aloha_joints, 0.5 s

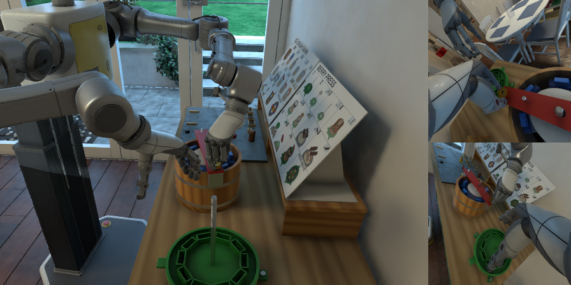R joints -11 89 12 131 97 -55 -11, 463 -409 1055, 0 0 -100, 68 73 0, 104, tips 9 -10 133, 25 112 135, 6 113 135, -11 113 131. L joints 88 14 -79 80 111 -53 -41, 553 -223 990, 1 -1 -100, 41 91 -1, 10, tips 16 -32 133, 16 -69 135, 7 -48 68, -11 -47 60. Torso joints 774. Base. Camera 637 -931 1463, -11 86 -50, 99 14 2
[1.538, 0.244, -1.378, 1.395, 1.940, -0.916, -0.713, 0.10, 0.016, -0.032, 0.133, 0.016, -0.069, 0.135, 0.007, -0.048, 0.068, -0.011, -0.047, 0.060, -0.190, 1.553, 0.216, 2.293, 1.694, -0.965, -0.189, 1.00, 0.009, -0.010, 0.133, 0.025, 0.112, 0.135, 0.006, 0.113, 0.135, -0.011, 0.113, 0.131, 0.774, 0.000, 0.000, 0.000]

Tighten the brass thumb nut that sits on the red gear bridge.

[1.537, 0.235, -1.369, 1.377, 1.955, -0.946, -0.734, 0.12, 0.015, -0.031, 0.133, 0.016, -0.071, 0.135, 0.007, -0.048, 0.068, -0.011, -0.046, 0.060, -0.188, 1.552, 0.214, 2.292, 1.695, -0.966, -0.190, 1.00, 0.009, -0.010, 0.133, 0.025, 0.112, 0.135, 0.007, 0.113, 0.135, -0.011, 0.113, 0.131, 0.774, 0.000, 0.000, 0.000]
